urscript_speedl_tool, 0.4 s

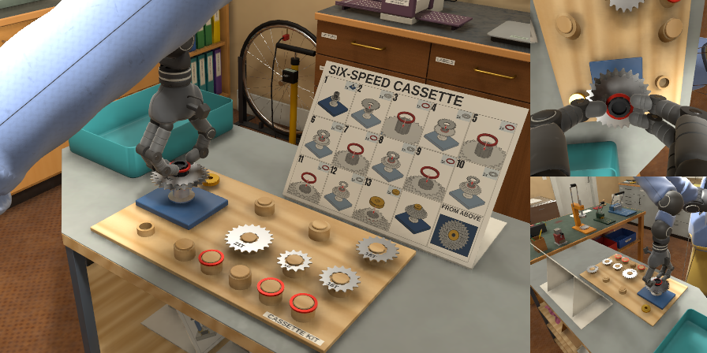R -164 587 1084, -1 100 0, -72 -1 -70, 33, tips 0 -29 158, 15 26 160, -15 27 160. Base. Camera 691, 0 49 87, 100 -1 0

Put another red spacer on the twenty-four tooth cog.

speedl(in_tool([0.001, 0.000, 0.023, 0.00, 0.00, 0.00]), a=5)
rq_move(225)
set_thumb([0.000, 0.000, 0.000])
set_index([0.000, 0.000, 0.000])
set_middle([0.000, 0.000, 0.000])
set_base([0.000, 0.000, 0.000])
